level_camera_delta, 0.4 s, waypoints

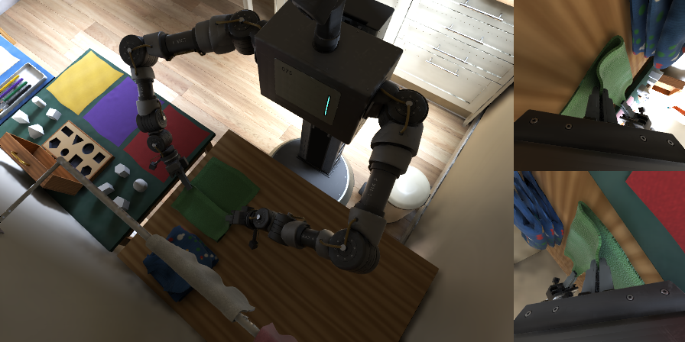R -359 1128 397, 38 66 -64, -18 74 65, 3. L -190 1127 264, -72 66 20, -68 -74 1, 3. Base. Camera 1949, -7 93 37, 100 8 0

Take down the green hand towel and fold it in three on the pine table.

R503506504499500501497 L504506503499500501499 B500500500
